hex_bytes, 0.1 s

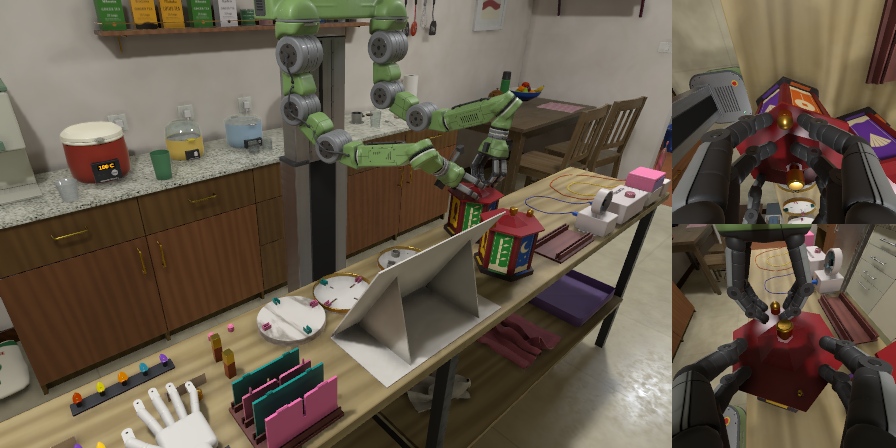R 426 528 1285, 72 57 41, 49 0 -87, 80, tips 18 -48 147, 18 48 147, -18 49 146, -18 -48 146. L 501 536 1346, -14 99 -9, 51 -1 -86, 26, tips 19 22 146, 18 -20 147, -18 -16 145, -18 16 145. Base. Camera 709, 0 46 89, 100 0 0

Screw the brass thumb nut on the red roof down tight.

8008008008008008005D18008008008008008008008008008008008008008178027D4802710CAC8008008008008008008007F0805800800800800800800
